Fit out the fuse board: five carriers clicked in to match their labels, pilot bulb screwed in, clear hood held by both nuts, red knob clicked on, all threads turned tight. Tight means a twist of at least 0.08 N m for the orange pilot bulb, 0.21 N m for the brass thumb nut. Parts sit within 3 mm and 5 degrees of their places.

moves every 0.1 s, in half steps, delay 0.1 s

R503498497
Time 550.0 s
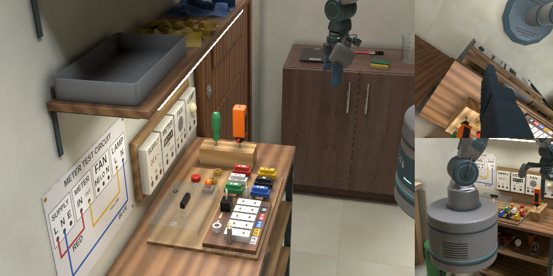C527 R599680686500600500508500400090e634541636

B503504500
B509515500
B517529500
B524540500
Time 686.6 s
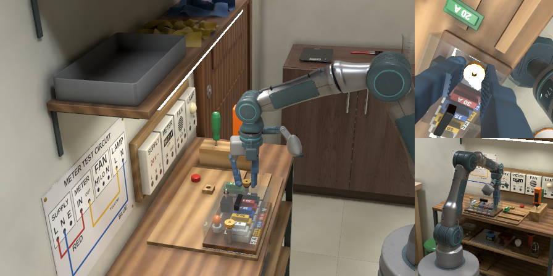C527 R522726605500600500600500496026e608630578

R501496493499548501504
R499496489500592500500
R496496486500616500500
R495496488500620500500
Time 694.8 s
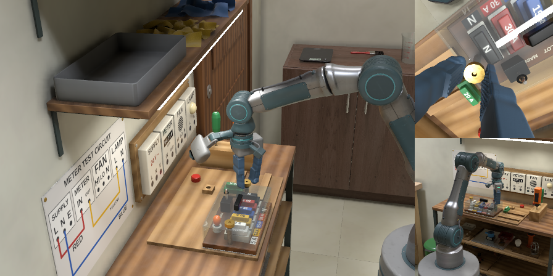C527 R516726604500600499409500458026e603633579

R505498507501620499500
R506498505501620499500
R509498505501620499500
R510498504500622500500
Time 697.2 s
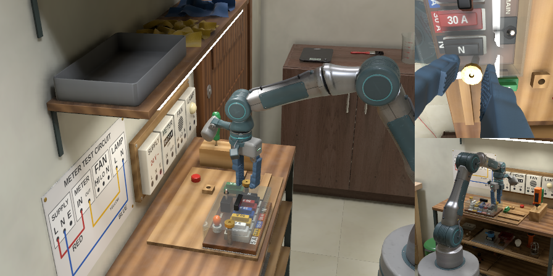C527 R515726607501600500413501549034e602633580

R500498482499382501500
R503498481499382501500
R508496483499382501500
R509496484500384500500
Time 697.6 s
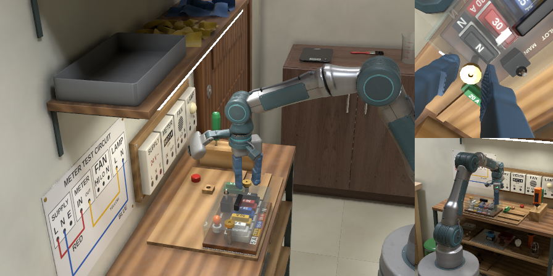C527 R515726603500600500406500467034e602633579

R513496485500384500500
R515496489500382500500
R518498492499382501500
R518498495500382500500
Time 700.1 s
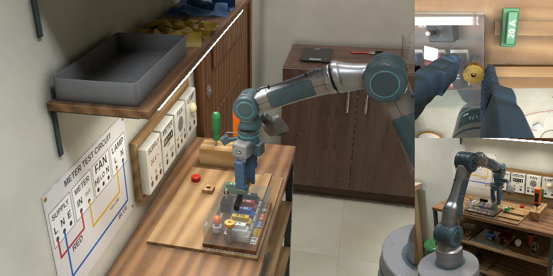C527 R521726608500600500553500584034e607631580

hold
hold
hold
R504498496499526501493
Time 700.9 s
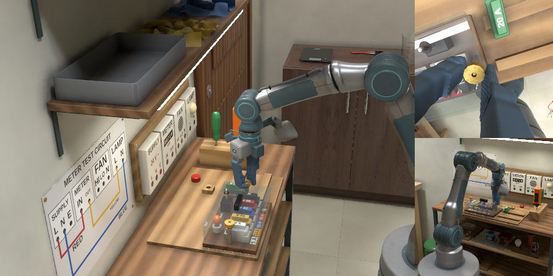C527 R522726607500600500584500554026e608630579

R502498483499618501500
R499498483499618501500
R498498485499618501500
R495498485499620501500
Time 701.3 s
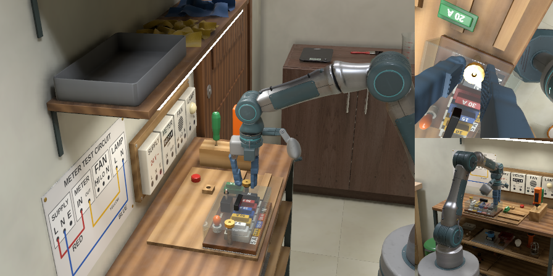C527 R522726604500600500596500473026e608630578

R494498486499620501500
R491498489499618501500
R490498491500618503500
R490498493501618501500
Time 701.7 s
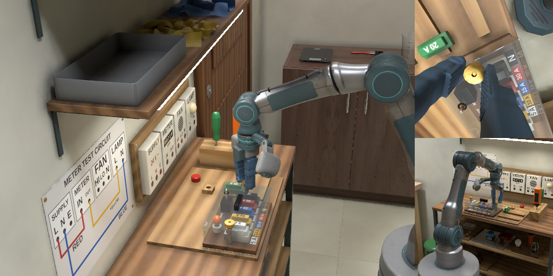C527 R520726602501600500543499410026e607631577

R488498495501618501500
R489498498501618501500
R490498502501620501500
R492498503501620501500
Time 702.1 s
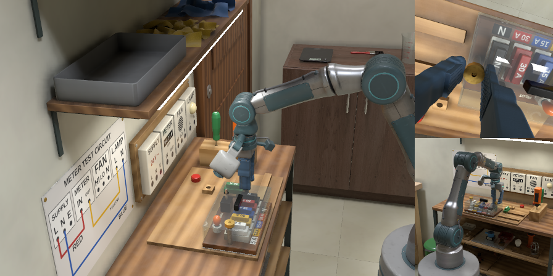C527 R518726602501600500460500408026e605632578

R493498505501618501500
R496498507501618501500
R498498509501620501500
R500498508500620500500
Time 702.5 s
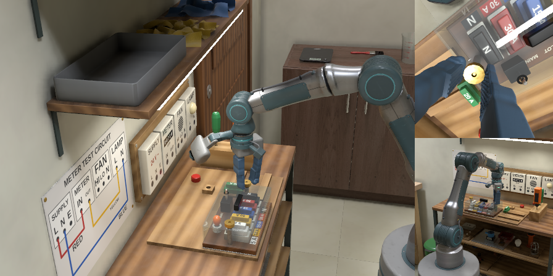C527 R516726604500600499405500469026e603633579

R503498508500620500500
R506498508500620500500
R509498508501620499500
R509498505501602499500
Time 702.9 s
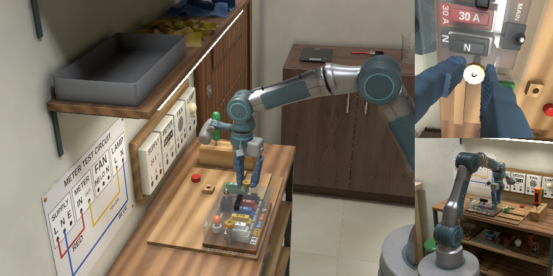C527 R516726607500600499414500552026e603633580

R507498501500574500500
R504498498500544500500
R503498497500522500500
hold
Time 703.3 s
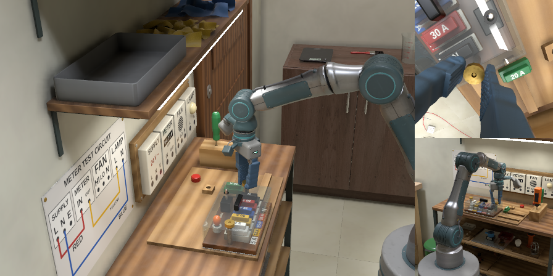C527 R517726608500600500454500589027e604632580

hold
R503498497500500500516
hold
hold
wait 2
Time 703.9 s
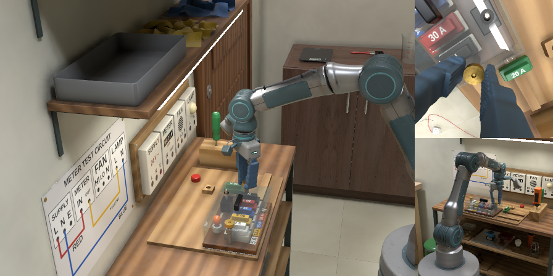C527 R517726608500600500457500590026e604632580

hold
hold
hold
R503494497
R501478499
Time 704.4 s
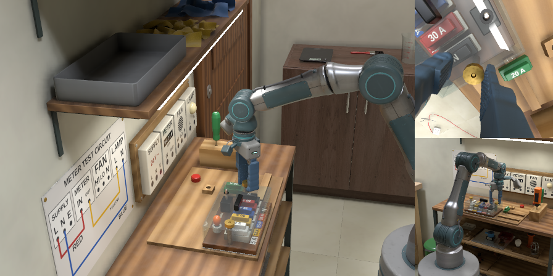C527 R517726608500600500457500590043e604632580

R499460501500494500500
R489454509503480506500
R478466521506462508500
R462484533512438514500
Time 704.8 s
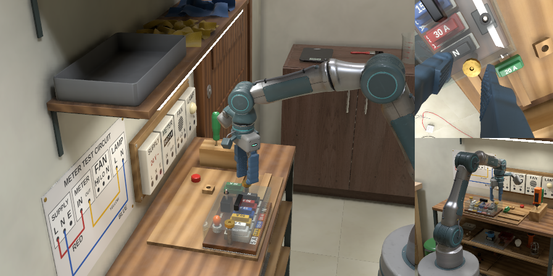C527 R516719609498600501449498586043e605632580

R448498542518418519500
R444508547522408520500
R443514548526406518500
R443524548532408515500
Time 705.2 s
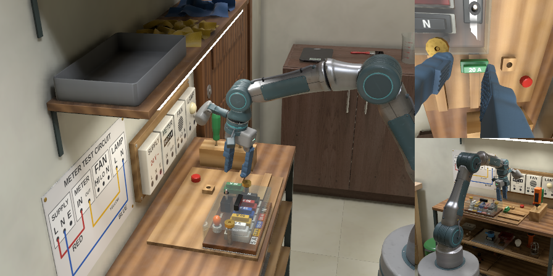C527 R505720618483598508412481543043e603633582

R440530548538410515500
R442534547540410512500
R443534548543412512500
R443534548547414510500
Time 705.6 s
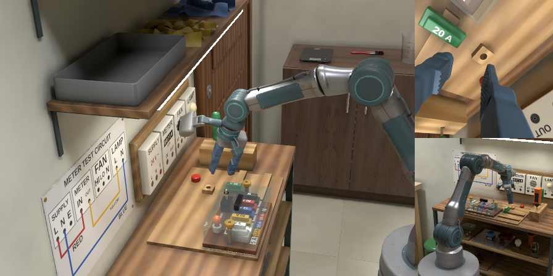C527 R493727628467593517407471475043e599636584

R443534548550418507500
R447532544550424504500
R454528539548436503500
R469518529537454504500
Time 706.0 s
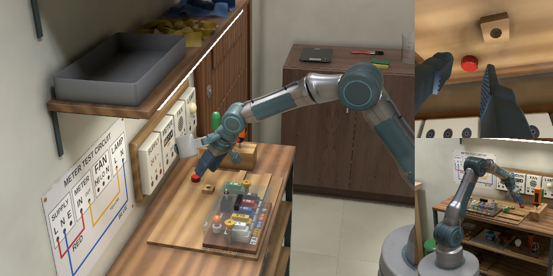C527 R481734638452584524438486422043e594640589

R480510517526470501500
R489504509514484502500
R494502503507492501500
hold
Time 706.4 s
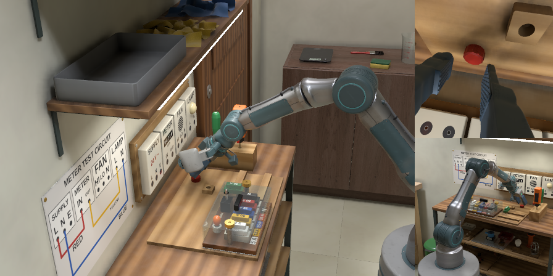C527 R477737642446579527455500411043e591643591

R503496500
hold
hold
R492508503
R482520508
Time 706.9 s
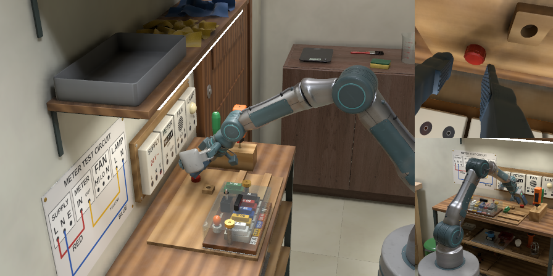C527 R477737642446579527456500410043e591643591

R482528511
R490524508
R499514504
R501506501
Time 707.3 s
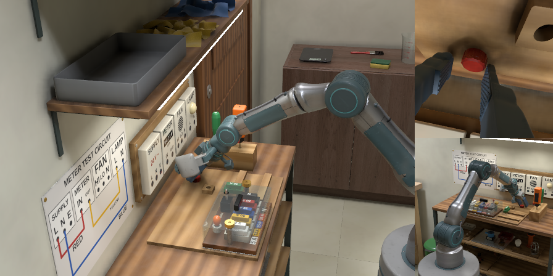C527 R473742644446580527455500410043e587647593

R503500500
hold
hold
R503498500500498500460
R503498500500498500460
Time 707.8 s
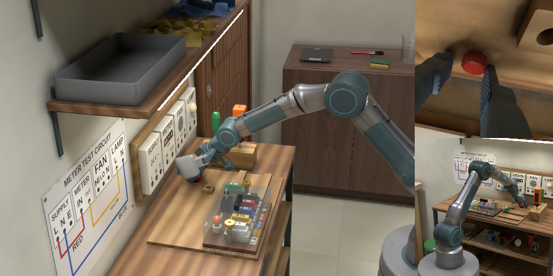C527 R473743644445579527456500410043e587648593

R503498500500500500460
R501498499501500499462
hold
R503498497500500500500
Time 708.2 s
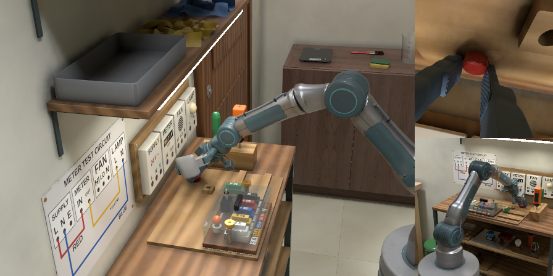C527 R474743645446579527456500410030e587648593

R503490497
R504476493
R510460480
R522452458
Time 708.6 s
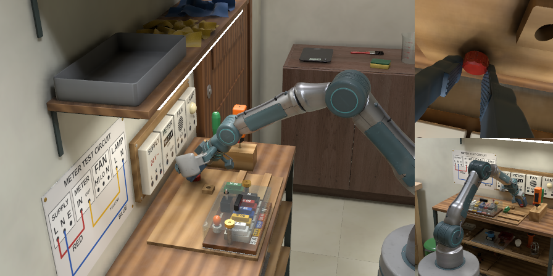C527 R474740644445579527456500410029e587647593

R533452436501498501500
R541454419
R546458410500498500500
R548458408499498499500
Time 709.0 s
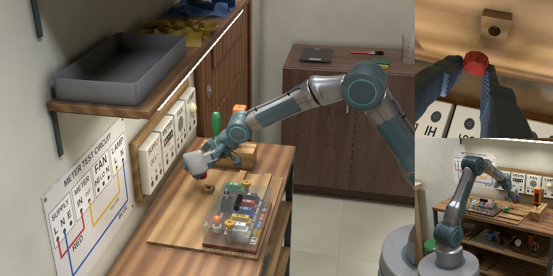C527 R480731630444579527457500410029e596639586

R546458410
R545458408499498499500
R546458407
R546458407500496500500
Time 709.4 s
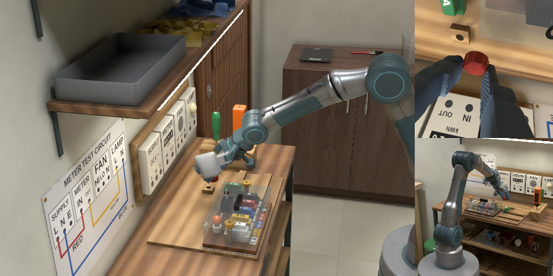C527 R488724614444579526458500409029e607630576

R541466419
R532478435
R522494458
R513506477
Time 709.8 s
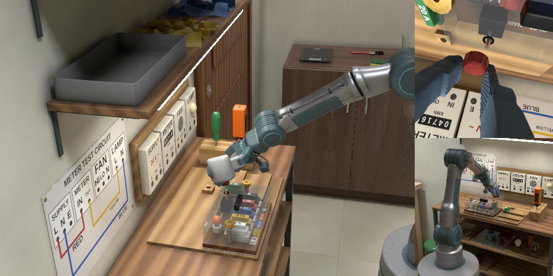C527 R497717597444579525459500409029e618625569

R507510490
R503506494
R503502497
hold
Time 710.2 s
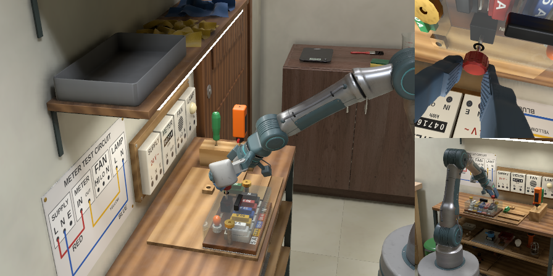C527 R498719594444579525459500409029e619625568

hold
hold
R503500500499500499500
R504504501
R503506503
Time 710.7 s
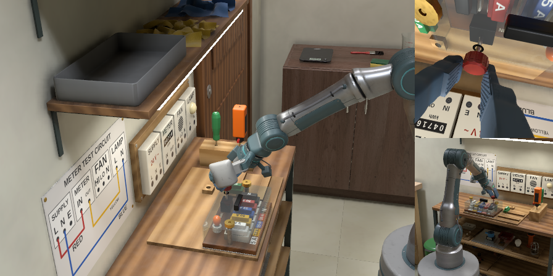C527 R498720594444579524460500409029e619625568

R503506500
R503504500
R503504500
hold
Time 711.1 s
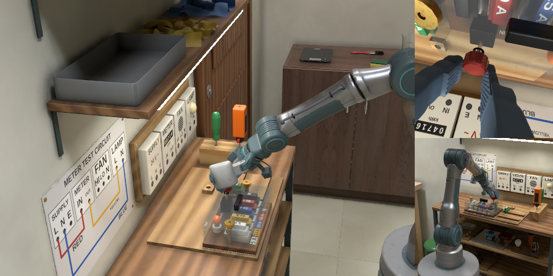C527 R498721595444579524460500409029e618625569

hold
R503500500
R503496500
hold
R500496500
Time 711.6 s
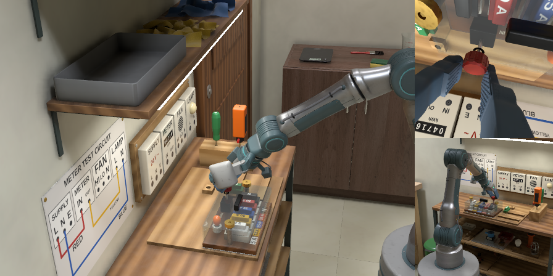C527 R498721595444579524460500409029e618625569

R500498500
R501500499
R501502499
R501504499
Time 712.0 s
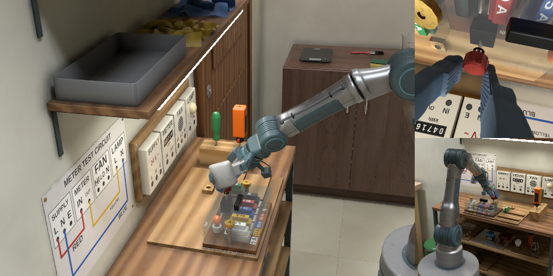C527 R498721595444579524460500409029e618625569

hold
hold
hold
R503506500
R503514500
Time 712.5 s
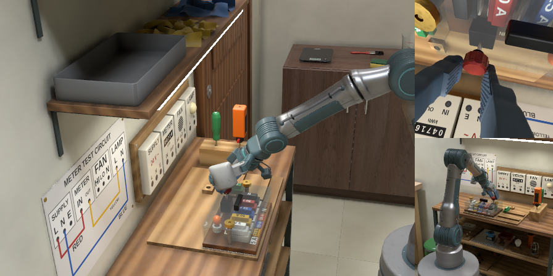C527 R498722595444580524459500409029e617625569

R501518499
R501516499
R501520499
hold
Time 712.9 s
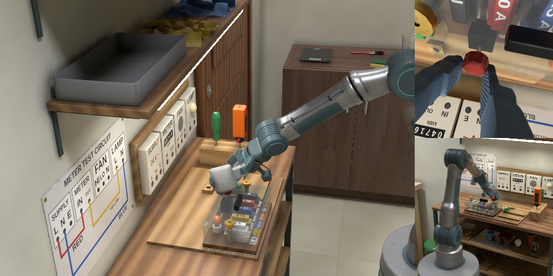C527 R498724595444579525460500409029e616626569

R500512500
R501504499
R501498499
R501494499
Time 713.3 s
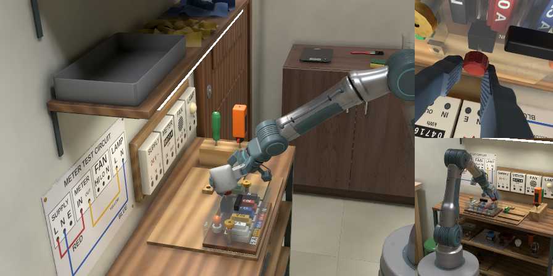C527 R498724595444579524460500409029e616626569

hold
hold
R501494499500500500513
hold
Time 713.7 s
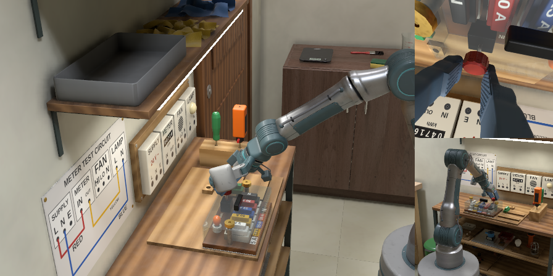C527 R498724595444580524460499409029e617626569

hold
hold
R503496500
hold
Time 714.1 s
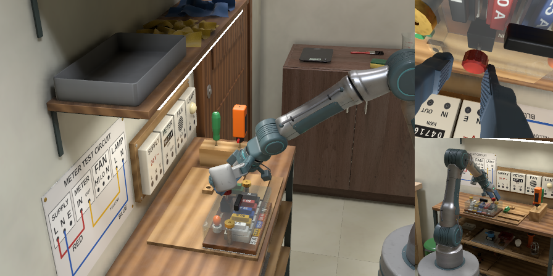C527 R498723595444580524460499409043e617626569

R503494500
R503476497
R506452497
R519424490
R533410487
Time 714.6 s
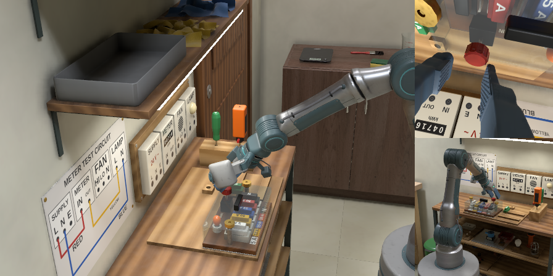C527 R498720594444580524460499409043e619625569

R542412484
R539430484
R529452486
R518470492
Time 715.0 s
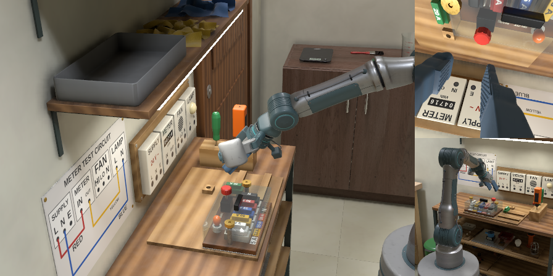C527 R504704592444579524459499409043e631622567

R511482497
R507490498
hold
hold
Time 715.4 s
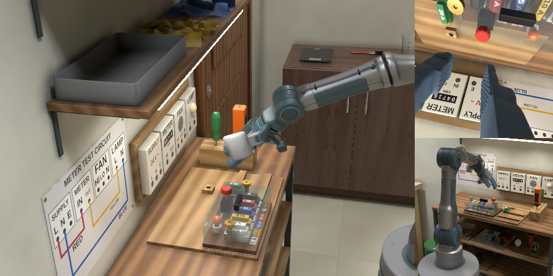C527 R508698591444580524460499409043e635621566

hold
hold
hold
hold
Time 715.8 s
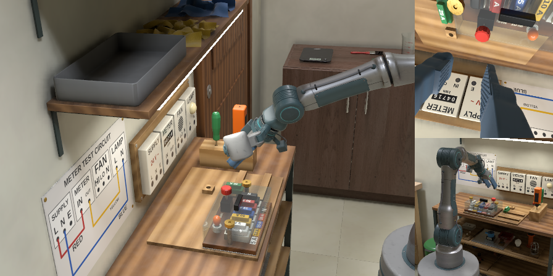C527 R508698590444580524460499409043e635621566

hold
hold
hold
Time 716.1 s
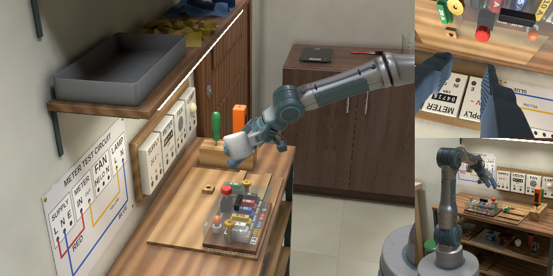C527 R508698590444580524460499409043e635621566

R503496500
done
